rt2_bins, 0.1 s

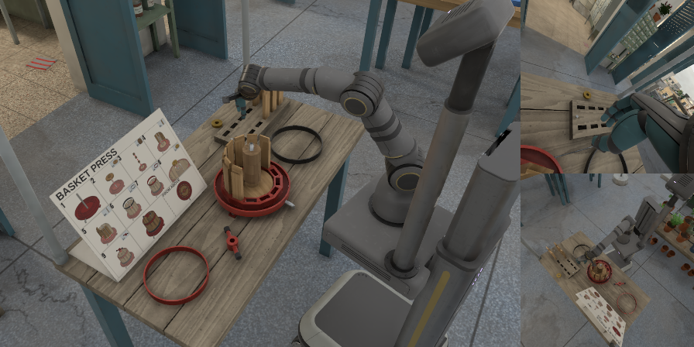R 580 102 213, 0 0 -100, 84 -53 0, 27, tips 12 20 105, 18 59 105, 3 59 106. Base. Camera -279 918 1108, 49 -51 -70, -72 -69 0

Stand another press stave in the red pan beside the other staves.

0 135 111 128 127 129 143 170 128 128 128 128 128 128 128 128 128 128 128 128
